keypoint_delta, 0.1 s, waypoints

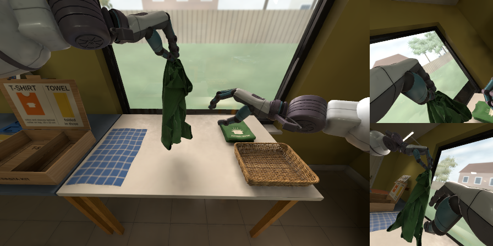R 130 247 419, -66 68 30, -43 -68 60, 49, tips 22 23 153, 30 93 155, 6 93 154. L -40 47 489, 43 71 55, -43 70 -56, 0, tips 16 -46 153, 29 -61 154, 5 -64 155. Base. Head 0 35. Camera 581, 0 57 82, 100 0 0

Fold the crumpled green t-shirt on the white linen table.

R498500509487493496492484504t500500500i501500500m500500500 L499502502494499504493499505t508472489i500516493m502511494 B499501500 E497500
